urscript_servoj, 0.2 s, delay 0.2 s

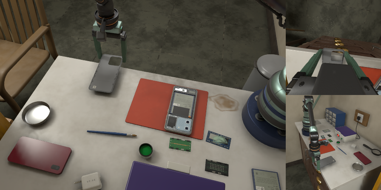R joints 58 60 63 56 74, 291 -457 22, 0 0 -100, -74 67 0, 75. Camera 504 103 582, -31 -52 -80, -86 51 0
servoj([1.0046, 1.0517, 1.1061, 0.9789, 1.2994])
rq_move(14)

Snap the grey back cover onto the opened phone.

servoj([0.9608, 0.7896, 1.5081, 0.8389, 0.9267])
rq_move(22)
